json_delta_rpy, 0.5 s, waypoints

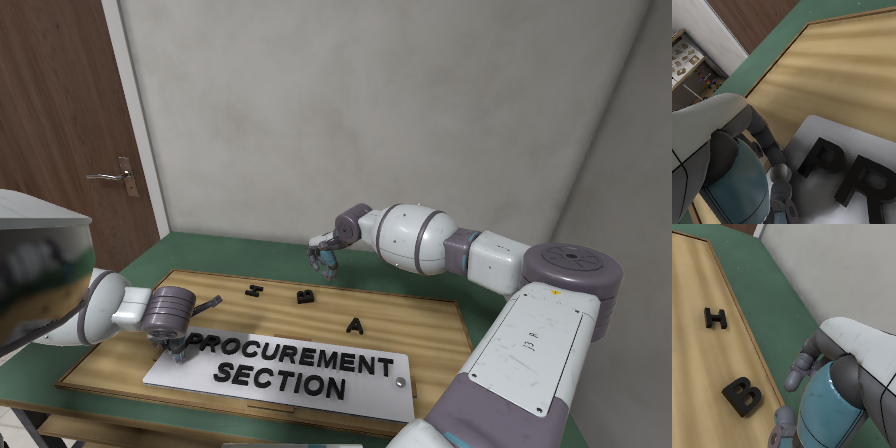R 800 -199 121, 0 1 -100, 82 57 1, 9, tips 24 37 134, 26 79 136, 9 54 93. L 580 175 18, 0 0 -100, -61 -79 0, 5, tips 23 -40 132, 27 -77 135, 9 -56 78. Base. Camera 28 -204 689, 89 -4 -46, -2 -100 5

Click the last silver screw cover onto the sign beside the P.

{"right": {"position": {"x": -0.3, "y": -0.2, "z": -1.1}, "thumb": {"thumb_x": 0.1, "thumb_y": -0.6, "thumb_z": 0.0}, "index": {"index_x": -0.2, "index_y": -0.1, "index_z": -0.1}, "middle": {"middle_x": 0.0, "middle_y": 0.1, "middle_z": 0.2}}, "left": {"position": {"x": 0.0, "y": -0.2, "z": 1.5}, "grip": 0.00, "thumb": {"thumb_x": 2.7, "thumb_y": -14.5, "thumb_z": -5.9}, "index": {"index_x": 2.4, "index_y": 15.0, "index_z": -7.5}, "middle": {"middle_x": 0.0, "middle_y": 0.0, "middle_z": -0.1}}, "base": {"forward": 0.0, "left": -0.1, "turn_left": 0.0}}
